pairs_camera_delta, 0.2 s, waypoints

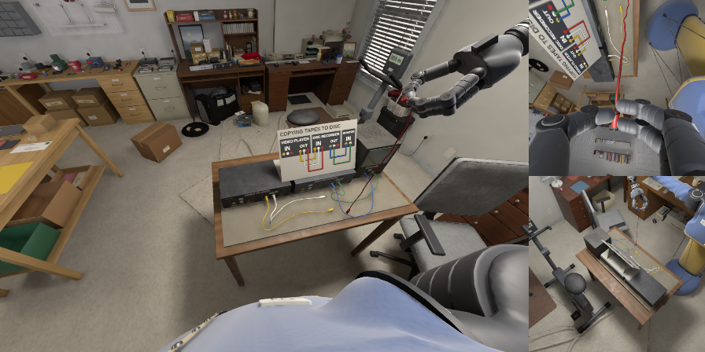R 365 -181 446, -71 44 55, 1 79 -62, 1, tips 0 -14 160, 15 8 161, -15 11 162. Base. Camera 809, -1 -66 -75

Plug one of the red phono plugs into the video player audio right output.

position x=+13 y=-5 z=+4 rotation rx=+0.0 ry=+0.2 rz=+0.0 grip=-1 thumb thumb_x=+0 thumb_y=+14 thumb_z=-9 index index_x=+0 index_y=-9 index_z=-6 middle middle_x=+0 middle_y=-14 middle_z=-7 | base forward=+0 left=+0 turn_left=+0.0
